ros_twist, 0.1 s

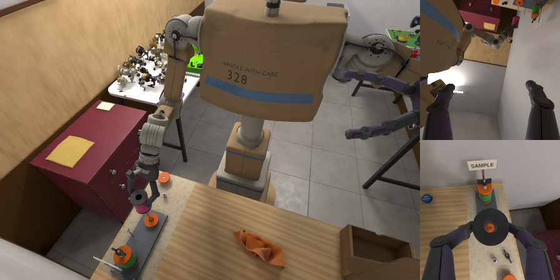R 469 -280 208, 55 -10 -83, -17 -99 0, 51, tips 0 -33 146, 0 34 147. L 303 208 622, 1 -98 -21, 98 6 -21, 126, tips 0 75 146, 0 -74 147. Base. Camera 699 65 886, -62 -23 -75, -33 94 -2

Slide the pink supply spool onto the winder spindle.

right_twist: {linear: {x: 0.000, y: 0.000, z: 0.000}, angular: {x: 0.00, y: 0.00, z: 0.00}}
right_gripper: {position: 0.036}
right_thumb: {thumb_x: 0.000, thumb_y: 0.000, thumb_z: 0.000}
right_index: {index_x: 0.000, index_y: 0.000, index_z: 0.000}
left_twist: {linear: {x: 0.000, y: 0.000, z: 0.000}, angular: {x: 0.00, y: 0.00, z: 0.00}}
left_gripper: {position: 0.126}
left_thumb: {thumb_x: 0.000, thumb_y: 0.000, thumb_z: 0.000}
left_index: {index_x: 0.000, index_y: 0.000, index_z: 0.000}
cmd_vel: {linear: {x: 0.000, y: 0.000}, angular: {z: 0.00}}
